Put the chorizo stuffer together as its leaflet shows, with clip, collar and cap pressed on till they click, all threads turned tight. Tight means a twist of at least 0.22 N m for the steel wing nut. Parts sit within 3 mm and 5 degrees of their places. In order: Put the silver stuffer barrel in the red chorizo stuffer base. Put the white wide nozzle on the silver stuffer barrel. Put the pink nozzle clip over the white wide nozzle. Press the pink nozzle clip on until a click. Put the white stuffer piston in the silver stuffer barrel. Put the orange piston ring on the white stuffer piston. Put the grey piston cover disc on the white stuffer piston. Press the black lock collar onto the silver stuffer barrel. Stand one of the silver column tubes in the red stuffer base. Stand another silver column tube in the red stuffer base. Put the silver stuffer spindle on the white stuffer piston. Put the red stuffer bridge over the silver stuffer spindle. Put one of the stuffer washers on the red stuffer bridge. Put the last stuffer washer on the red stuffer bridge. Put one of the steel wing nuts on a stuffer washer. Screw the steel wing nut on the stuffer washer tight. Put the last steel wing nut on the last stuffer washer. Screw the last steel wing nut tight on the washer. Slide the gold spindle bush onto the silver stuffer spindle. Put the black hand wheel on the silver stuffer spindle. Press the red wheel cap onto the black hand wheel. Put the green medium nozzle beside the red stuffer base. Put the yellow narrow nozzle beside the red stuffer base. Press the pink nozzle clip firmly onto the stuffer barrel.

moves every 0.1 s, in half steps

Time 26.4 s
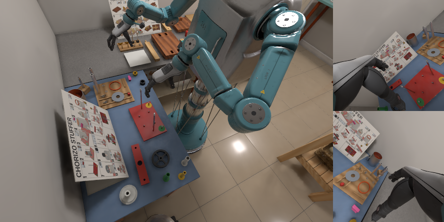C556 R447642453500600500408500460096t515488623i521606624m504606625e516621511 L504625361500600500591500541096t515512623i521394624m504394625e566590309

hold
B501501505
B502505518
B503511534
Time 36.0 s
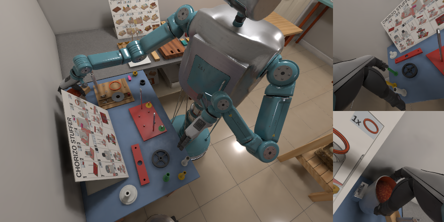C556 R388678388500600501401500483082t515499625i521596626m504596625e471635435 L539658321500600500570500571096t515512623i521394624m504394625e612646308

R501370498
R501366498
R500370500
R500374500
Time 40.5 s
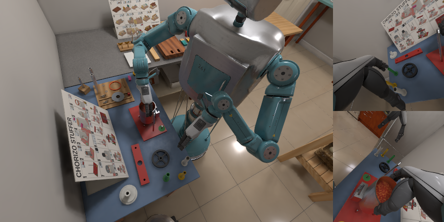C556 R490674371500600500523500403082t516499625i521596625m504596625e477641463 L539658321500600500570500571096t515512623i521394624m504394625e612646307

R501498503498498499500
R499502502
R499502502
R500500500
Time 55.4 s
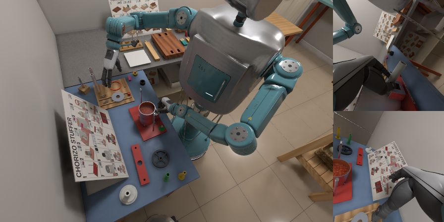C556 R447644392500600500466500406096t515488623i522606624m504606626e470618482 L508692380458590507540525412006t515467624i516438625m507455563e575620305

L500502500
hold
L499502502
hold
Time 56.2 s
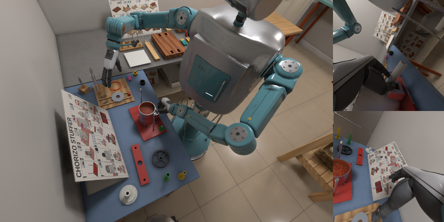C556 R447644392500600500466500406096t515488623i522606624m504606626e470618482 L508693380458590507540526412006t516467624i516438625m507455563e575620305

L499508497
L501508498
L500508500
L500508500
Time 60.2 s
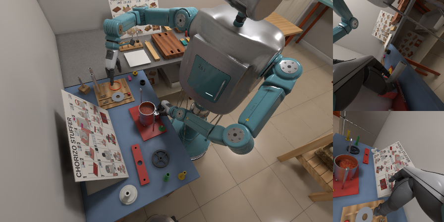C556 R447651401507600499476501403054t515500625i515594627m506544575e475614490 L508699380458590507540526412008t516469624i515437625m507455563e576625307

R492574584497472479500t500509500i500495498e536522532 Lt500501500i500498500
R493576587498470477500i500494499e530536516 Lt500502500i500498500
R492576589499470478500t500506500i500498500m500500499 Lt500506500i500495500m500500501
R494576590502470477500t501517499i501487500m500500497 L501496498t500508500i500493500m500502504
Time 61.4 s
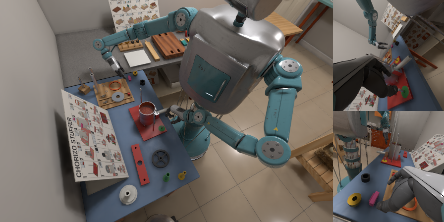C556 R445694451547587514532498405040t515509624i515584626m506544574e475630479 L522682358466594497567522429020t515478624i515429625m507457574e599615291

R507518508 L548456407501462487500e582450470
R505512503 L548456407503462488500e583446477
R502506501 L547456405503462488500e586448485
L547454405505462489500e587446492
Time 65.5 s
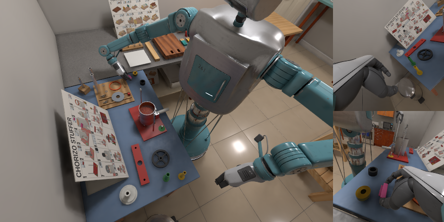C556 R450703454547587517534500406022t512520624i523572626m506544570e479634480 L564644276500600500594500534020t515478624i515429625m507457574e658590298

R502418501t507518496i495482495m500500497
R502400501501500498500t506517496i501483496m500500497
R500392500t504521495i502480495m500500497e498434547
R500390500t502525493i503476493m500500497
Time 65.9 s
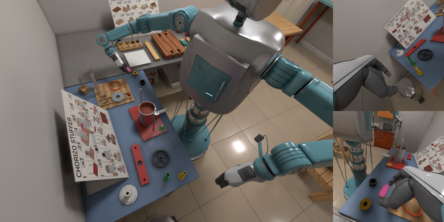C556 R451684454547587518534501406024t518519624i515572625m506544566e479623491 L564644276500600500594500534020t515478624i515429625m507457574e658590298

R500390500t501528492i504473491m500500497
R500392500t501532491i504470490m500501498
R500396500t501535489i505467488m500501498
R502410501t502537488i506465487
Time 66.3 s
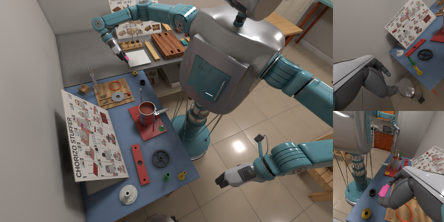C556 R450661454547587517534500406024t517520624i515572625m506545563e479610497 L564644276500600500594500534020t515478624i515429625m507457574e658590298

R502432501
R502460501
R500484500t501534489i506468489
R500496500t500526493i504475493m500501499
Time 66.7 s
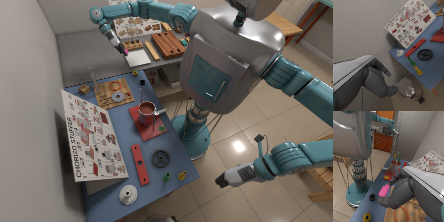C556 R451651454547587517534500406024t517520624i515572625m506545563e479608498 L564644276500600500594500534020t515478624i515429625m507457574e658590298

Rt499518496i502482496
Rt501517496i500483496
hold
Rm500499501
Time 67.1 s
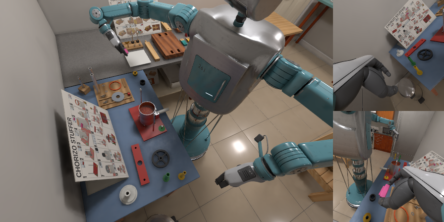C556 R451651454547586517534500406025t516520624i515573626m506546562e479608498 L564644276500600500594500534020t515478624i515429625m507457574e658590298

R500502500
hold
hold
hold
B500502496
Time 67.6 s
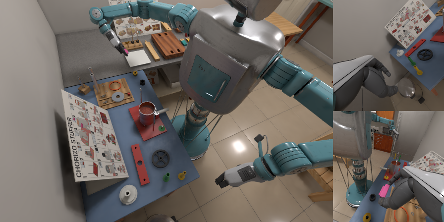C556 R451651454547586517534500406024t516520624i516573626m506545563e479608498 L564644276500600500594500534020t515478624i515429625m507457574e658590298

B502506484
B504513467
R499500497 B506519452
B507523441
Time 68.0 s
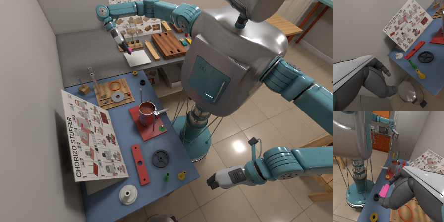C556 R457651461549586513525500403024t516520624i516573626m506545563e490608503 L554644274500600500597500526020t515478624i515429625m507457574e650590287

B508525436
B508525435
B507524440
B506520450
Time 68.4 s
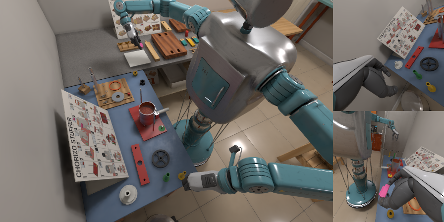C556 R474651474550586503506500400024t516520624i516573626m506545563e514608509 L533644272500600500600500506020t515478624i515429625m507457574e629590266

B504514464
B502507480
hold
hold
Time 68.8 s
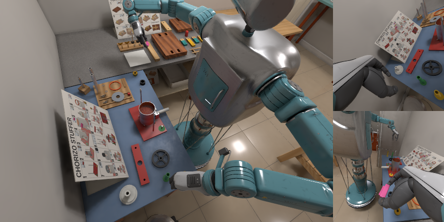C556 R481651479550586499499500400024t516520624i516573626m506545563e523608510 L525644272500600500600500499020t515478624i515429625m507457574e620590260

Rt502517497
hold
hold
R508510471499496512500
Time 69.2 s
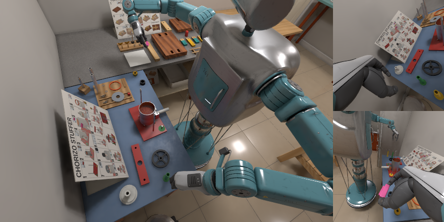C556 R480651479550586500499500400025t516519624i516573626m506545563e523608510 L525644272500600500600500499020t515478624i515429625m507457574e621590260

R517518439498492526500
R525526412495488540500
R530530398494486546500t502521495i502479494
R533534390492486550500t502525494i502476493e549556494
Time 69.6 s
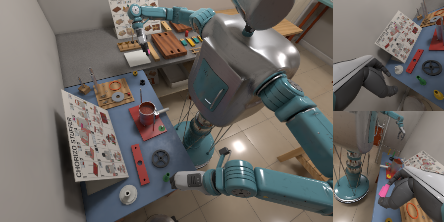C556 R484657462527596501508499400024t516519624i515573626m506545563e531620510 L525644272500600500600500499020t515478624i515429625m507457574e621590260

R531534390492486550500t503528492i503472491e545550492
R533536390490486549500t503532490i505470490e539548485
R533536388490484549500t503535488i506467488
R533538388488484549500t502536487i505465486
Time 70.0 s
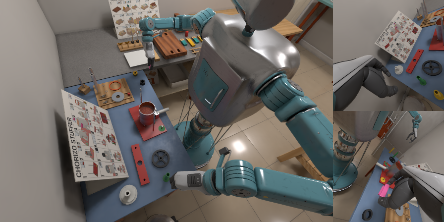C556 R490665439492600497519499402024t517520624i519572626m506545563e539629507 L525644272500600500600500499020t515478624i515429625m507457574e621590260

R531538390486486549500
R531540390486486549500t505535488i498464485
R531540390484484549500e538564457
R531540390482484549500t509535488e549572444
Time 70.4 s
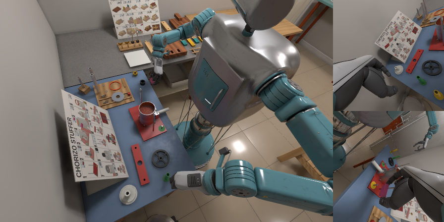C556 R495673416459590486530498404023t514521624i519572626m506545563e546640501 L525644272500600500600500499020t515478624i515429625m507457574e621590260

R533540390482484547500e559572437
R533540390482484547500
R531542392482484547500
R528540400483486543500
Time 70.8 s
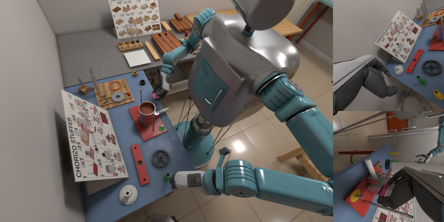C556 R500680393434569470540498408024t519520624i517572625m506545563e557654487 L525644272500600500600500499020t515478624i515429625m507457574e621590260

R525536412485486537500
R519532439490490527500
R513528467495494516500
R507522487
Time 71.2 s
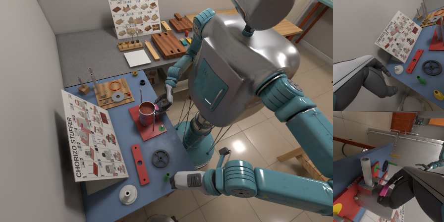C556 R503685379424552461546500411024t520520624i517572625m506545563e562658480 L525644272500600500600500499020t515478624i515429625m507457574e621590260

R502516496500498502500t501530491i502471490
Rt500522494i501478494m500501499
R500504500t499517496i500483496
hold
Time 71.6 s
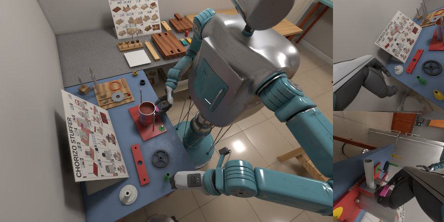C556 R503687378424551460547500412025t520520624i515572625m506546562e562658480 L525644272500600500600500499020t515478624i515429625m507457574e621590260

Ri502483496
hold
R500502500504496502500
R498506500511488509500t498517496m500499501e482500503
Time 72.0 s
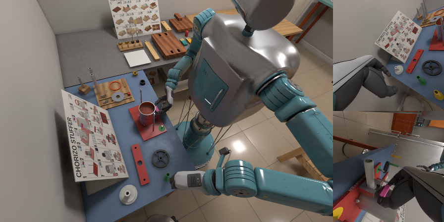C556 R503687378424551460548501412025t519519624i514572625m506546562e561658480 L525644272500600500600500499020t515478624i515429625m507457574e621590260

R498510500511486511500
R500512500
R500508500502498502500
R500506500
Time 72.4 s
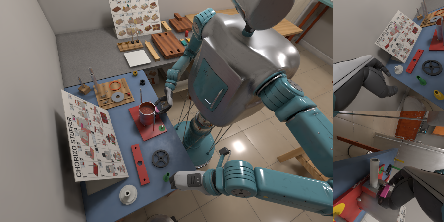C556 R503689378424550458553508415025t517519624i514572625m506545563e558658481 L525644272500600500600500499020t515478624i515429625m507457574e621590260

R500506500
R500506500
R500504500
R500504500
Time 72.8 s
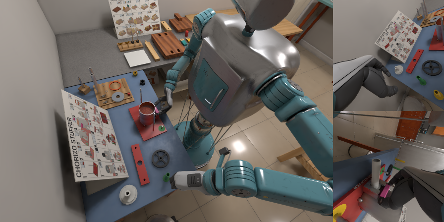C556 R503690378424550458553509415024t517519624i514572625m506545563e558658481 L525644272500600500600500499020t515478624i515429625m507457574e621590260

R500504500t499517497i503483496
R500504500
hold
hold
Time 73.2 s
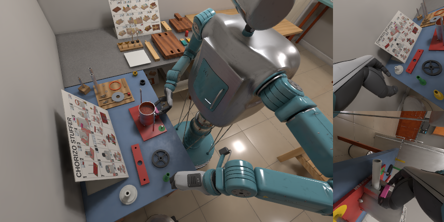C556 R503691378424549458553508415025t516519624i514572625m506545563e558658481 L525644272500600500600500499020t515478624i515429625m507457574e621590260

Rt500509499i502491499
Rt501500500i500500501
Rt501499500i500501500
Rt500499500i500501500
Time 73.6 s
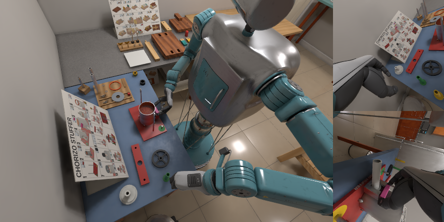C556 R503691378424549458553508415027t516518624i514574626m506545563e558658481 L525644272500600500600500499020t515478624i515429625m507457574e621590260

Rt500498500i500502499
Rt500497500i500502500
Rt499494500i500507500m500499504
Rt499496500m500499506
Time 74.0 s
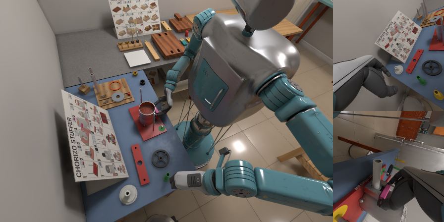C556 R503691378424550458553509415032t516514624i514578626m506544564e558658481 L525644272500600500600500499020t515478624i515429625m507457574e621590260

Rt499498500i501504500m500500507
Rm500500506
R500494500505500492500m500500505
R498486498512500477500m500500504
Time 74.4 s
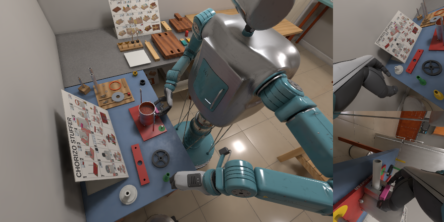C556 R503691378425551458553509416036t515512624i515581626m506544572e558658481 L525644272500600500600500499020t515478624i515429625m507457574e621590260

R496480498521500464500m500500502
R494476498526500454500
R490476503526500452500
R485478511526500456500e425510456
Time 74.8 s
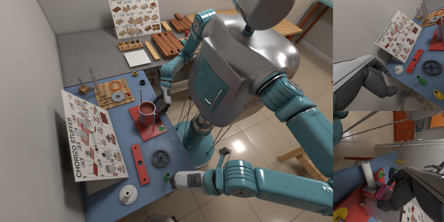C556 R503687378444577469555506417036t515512624i515581626m506544574e546661473 L525644272500600500600500499020t515478624i515429625m507457574e621590260

R480484520519500467500
R478490528509500483500
R480498528
R486504521
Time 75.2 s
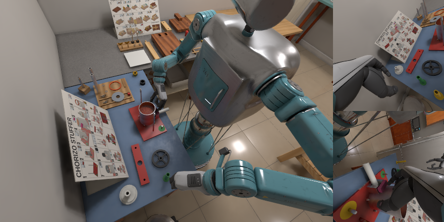C556 R499685384457587476556505417036t515512624i515581626m506544574e538660472 L525644272500600500600500499020t515478624i515429625m507457574e621590260

R493506511
hold
hold
hold
R500502500
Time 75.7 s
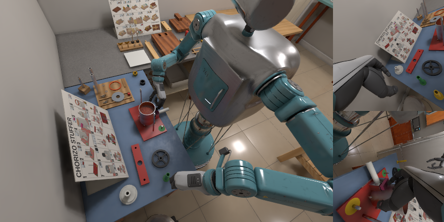C556 R498686385457587476556505417036t515512624i515581626m506544574e538660474 L525644272500600500600500499020t515478624i515429625m507457574e621590260

R500506500
R500510500
R500514500
R498516500
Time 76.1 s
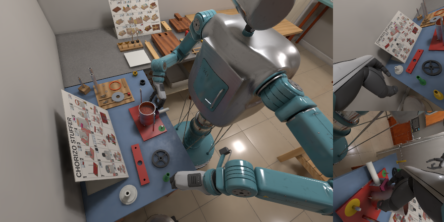C556 R498687385457586474556504417035t515512624i514580625m506544574e538660474 L525644272500600500600500499020t515478624i515429625m507457574e621590260

R498520500i501501500
R498522500
R498526500
R496528502i503503501
